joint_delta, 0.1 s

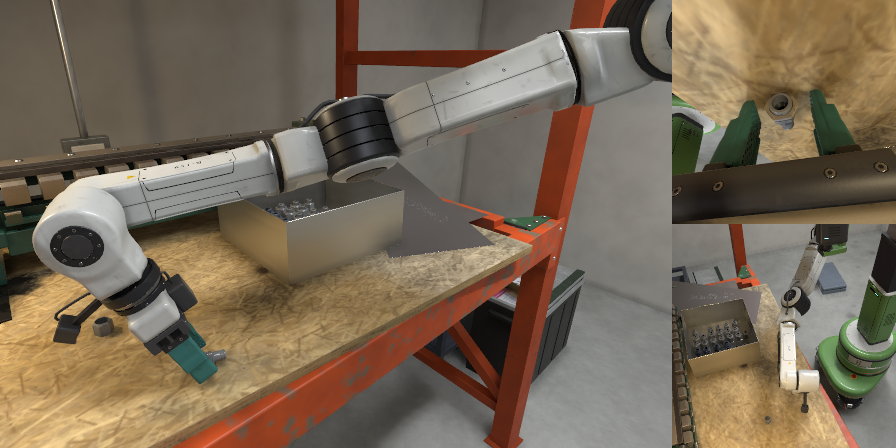R joints -39 67 -68 34 -125 107 -11, 636 468 19, -6 -42 -91, 99 -15 0, 50. Torso joints 525. Camera 170 610 393, 72 -59 -38, -63 -78 0

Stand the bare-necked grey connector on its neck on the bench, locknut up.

R500500500499500500499461
